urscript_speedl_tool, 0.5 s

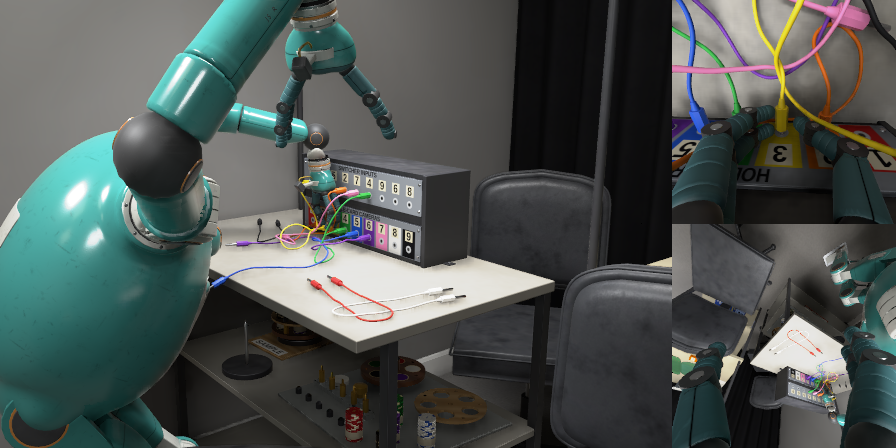R -3 98 959, 16 94 31, -96 7 27, 126, tips 0 -75 146, 12 74 147, -12 74 147. L -27 440 1878, 12 99 3, -57 4 82, 20, tips 0 19 145, 12 -18 147, -12 -18 147. Base. Camera 490, 0 23 97, 100 0 0

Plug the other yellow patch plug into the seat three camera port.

speedl(in_tool([0.000, 0.000, 0.000, 0.00, 0.00, 0.00]), a=5) # right
rq_move(0) # right
set_thumb([0.000, 0.000, 0.000]) # right
set_index([0.000, 0.000, 0.000]) # right
set_middle([0.000, 0.000, 0.000]) # right
speedl(in_tool([0.020, -0.002, 0.027, 0.00, 0.00, 0.00]), a=5) # left
rq_move(214) # left
set_thumb([0.000, 0.000, 0.000]) # left
set_index([0.000, 0.000, 0.000]) # left
set_middle([0.000, 0.000, 0.000]) # left
set_base([0.000, 0.000, 0.000])
